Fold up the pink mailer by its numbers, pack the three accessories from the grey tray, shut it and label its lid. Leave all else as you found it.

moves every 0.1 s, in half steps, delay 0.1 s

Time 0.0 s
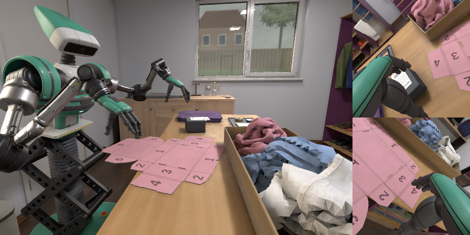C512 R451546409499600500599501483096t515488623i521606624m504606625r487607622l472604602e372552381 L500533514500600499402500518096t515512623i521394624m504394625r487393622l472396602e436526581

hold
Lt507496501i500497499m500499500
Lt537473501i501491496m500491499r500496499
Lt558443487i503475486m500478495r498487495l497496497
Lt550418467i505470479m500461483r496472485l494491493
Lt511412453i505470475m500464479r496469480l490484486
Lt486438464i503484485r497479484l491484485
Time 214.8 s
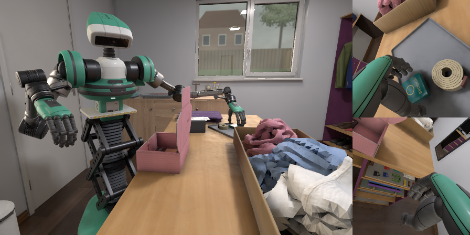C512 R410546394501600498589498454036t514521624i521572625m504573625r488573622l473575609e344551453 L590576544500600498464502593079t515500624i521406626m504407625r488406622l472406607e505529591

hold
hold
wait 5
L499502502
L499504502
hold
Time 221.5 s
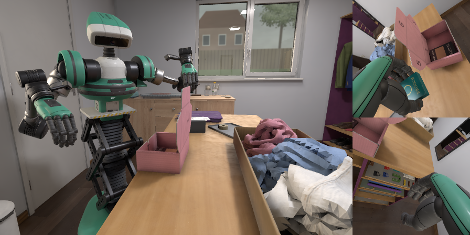C512 R410546394501600498589498454036t514521624i521572625m504573625r488573622l473575609e344550453 L509517493501600499491501600050t515487624i521422625m504422625r488423622l473426609e513514588

L409490411499512502500
L412494412497512501500
L419502416497512501500
L444528424498512499500
L473556434498512499500
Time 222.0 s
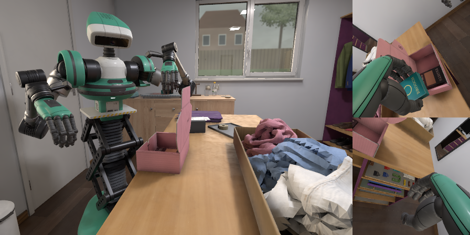C512 R410546394501600498589498454036t514521624i521572625m504573625r488573622l473575609e344550453 L484515469500600499503501600050t515487624i521422625m504422625r488423622l473426609e516518555

L498580443499512502500
L514596446499512502500
L520606447497512501500
L521606450497510501500
L520604456498510499500
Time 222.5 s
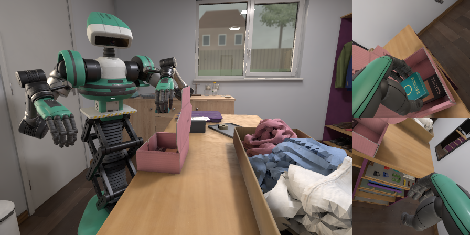C512 R410546394501600498589498454036t514521624i521572625m504573625r488573622l473575609e344551453 L482537453500600499515501599050t515487624i521422625m504422625r488423622l473426609e511526549

L517602466498508499500
L512596481
L508588493
L505578498
L504566502
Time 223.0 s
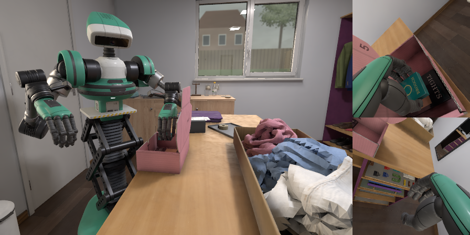C512 R410546394501600498589498454036t514521624i521572625m504573625r488573622l473575609e344551453 L485563445500600499520502598050t515487624i521422625m504422625r488423622l473426609e505534550

L504550502
L502534501
L500522500
L500514500
hold
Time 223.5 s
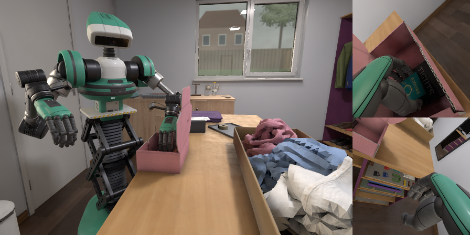C512 R410546394501600498589498454036t514521624i521572625m504573625r488573622l473575609e344550453 L486575445500600498520502598050t515487624i521422625m504422625r488423622l473426609e503538552

hold
hold
L500500500
hold
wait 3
L500500500
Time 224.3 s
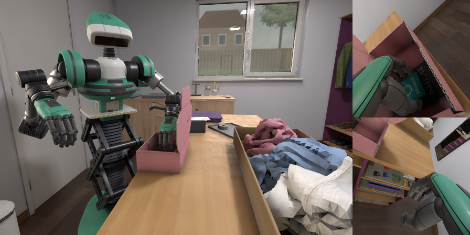C512 R410546394501600498589498454036t514521624i521572625m504573625r488573622l473575609e344551453 L485575445500600498520502598051t515488624i521422625m504422625r488422622l473426609e503538552

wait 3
Lt500491499i500504500m500503500r500501500
Lt501500500i500501500m500501500r500501500
Lt500501500i500499500m500499500r500499500l500499500
Lt500501500i500498500m500498500r500498500l500498500
Lt500501500i500498500m500497500r500497500l500497500
Lt500502500i500497500m500497500r500497500l500496500
Lt500508500i500492500m500492500r500491500l500487500
Lt500506500r500491500l501489500
Lt500504500l501493500
Lm500498500l500498500
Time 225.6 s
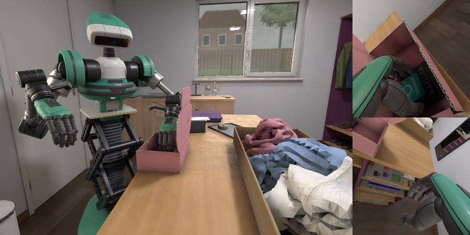C512 R410546394501600498589498454036t514521624i521572625m504573625r488573622l473575609e344551453 L486575445500600498520502598067t515495625i521413626m504414625r488413622l472413610e503538552

Lt500499500l499497499
hold
hold
L499492502
L501482503
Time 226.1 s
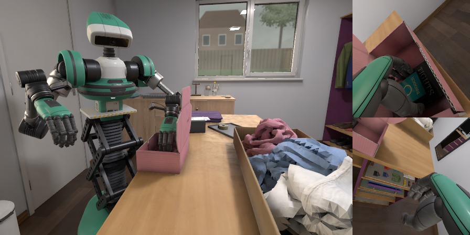C512 R410546394501600498589498454036t514521624i521572625m504573625r488573622l473575609e344551453 L486575445500600498520502598068t515495625i521412625m504412625r488411622l473412609e503538552

L501458503500502500500
L496434503
L493414505500500500500
L488404510500498500500
L482396522500496500500
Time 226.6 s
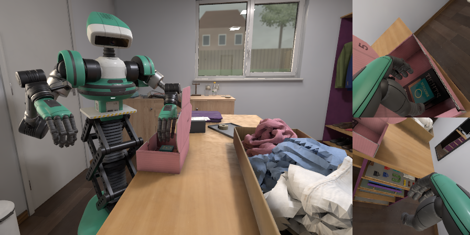C512 R410546394501600498589498454036t514521624i521572625m504573625r488573622l473575609e344551453 L485559446500600498520502598068t515495625i521412625m504412625r488411622l473412610e506534550

L476392535500494500500
L471388544502492501500
L468388549502492501500
L469390552502492501500
L474396554503492499500
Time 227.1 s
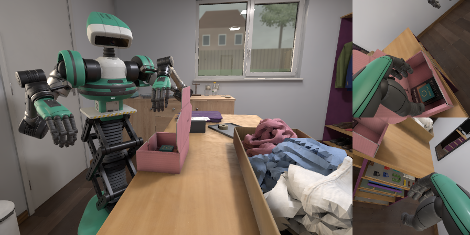C512 R410546394501600498589498454036t514521624i521572625m504573625r488573622l473575609e344550453 L478529456500600497514503599068t515495625i521412625m504412625r488411622l473412610e510526548

L496416561501492498500
L523442570500490500500
L553472581501490503500
L575492590502492501500
L584502595502492501500
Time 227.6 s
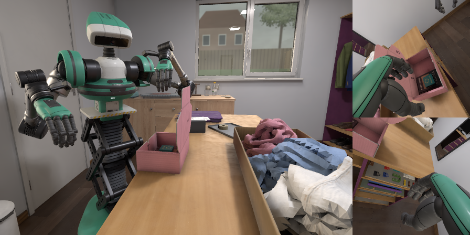C512 R410547394501600498589498454036t514521624i521572625m504573625r488573622l473575609e344551453 L481513473500600497506503600068t515495625i521412625m504412625r488411622l473412610e515519555

L584504595502492501500
L585506593502492501500
L585510588502492501500
L586524578503492499500e460508592
L588540565503492499500e456538556
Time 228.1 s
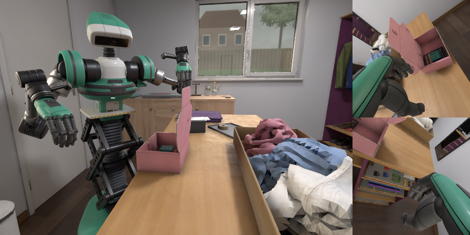C512 R410546394501600498589498454036t514521624i521572625m504573625r488573622l473575609e344551453 L504514498500600497498503600068t515495625i521412625m504412625r488411622l473412610e512516591

L592552558502494501500e453554534
L594560557502494501500
L596564558503494499500
L597566556501494498500
L595564555501494498500
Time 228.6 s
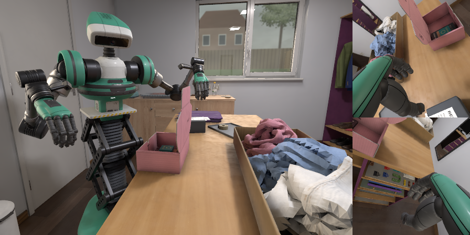C512 R410546394501600498589498454036t514521624i521572625m504573625r488573622l473575609e344550453 L531530516500600498491502600068t515495625i521412625m504412625r488411622l473412610e500528600

L595564555501494498500
L597566556500492500500
L597566556500492500500
L594564557501494498500
L592562554501494498500
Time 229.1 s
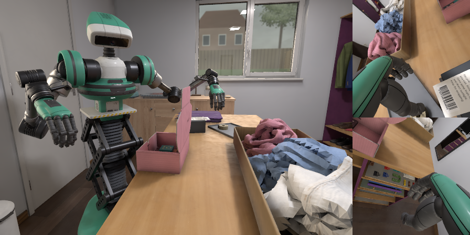C512 R410546394501600498589498454036t514521624i521572625m504573625r488573622l473575609e344550453 L557547532499600498484502599068t515495625i521412625m504412625r488411622l473412610e495532602

L573550542501494498500
L550536530
L528518516501498498500
hold
hold
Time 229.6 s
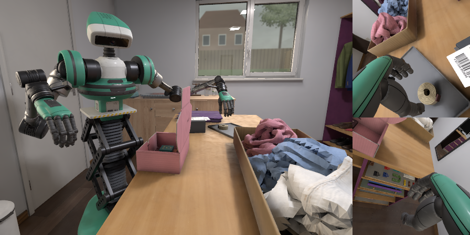C512 R410546394501600498589498454036t514521624i521572625m504573625r488573622l473575609e344550453 L571557540500600498481502598068t515495625i521412625m504412625r488411622l473412610e498531600

hold
L499516502t500502500i500497500m500497500r500498500l500495498
L501534503t500503500r500497500
L501548503
L499554502500498500500
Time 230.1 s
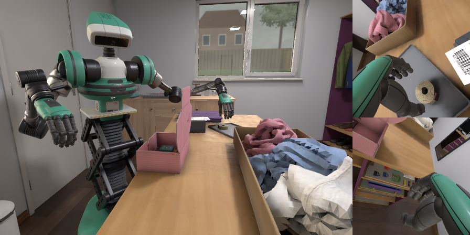C512 R410546394501600498589498454036t514521624i521572625m504573625r488573622l473575609e344550453 L571562540500600498481502598072t515497625i521410625m504410625r488409622l474411609e497532600

L500550500l499496499
L500542500
L500534500
L500530500
L500524500
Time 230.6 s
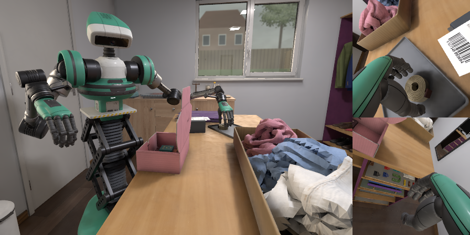C512 R410546394501600498589498454036t514521624i521572625m504573625r488573622l473575609e344550453 L571574541500600498480502598074t515498625i521409625m504409625r488408622l473408608e495536598

L500516500
L500508500
hold
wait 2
Lt500496500i500505500m500505500r500504500l500505501
hold
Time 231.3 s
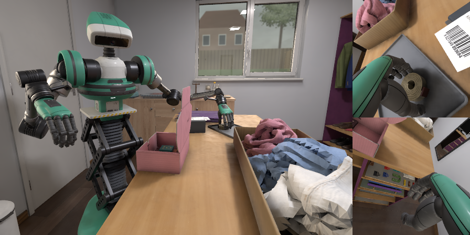C512 R410546394501600498589498454036t514521624i521572625m504573625r488573622l473575609e344550453 L571577541500600498480502598074t515498625i521409625m504409625r488408622l473408608e494537598

Lt500496500m500505500r500504500l500505501
Lt500496500i500505500m500505500r500504500l499501499
Lt500496500i500505500m500505500r500505500l499498499
Lt500496500i500505500m500505500l499497498
Lt500496500i500505500m500505500r500505500l499497498
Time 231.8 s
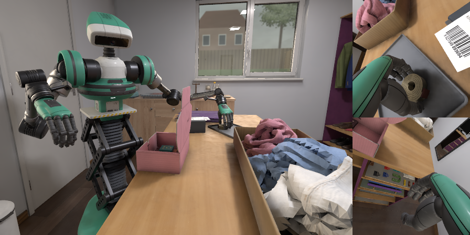C512 R410546394501600498589498454036t514521624i521572625m504573625r488573622l473575609e344550453 L571577541500600498480502598059t515491625i521418625m504418625r488415622l474418611e494537598

Lt500496500i500505500m500505500r500505500l499497498
Lt501500500i500501500m500501500r500505500l499492498
Lt501494500i500502500r500506500
Lt501487499i500505499m500502499
Lt500482498i500507499m500504499
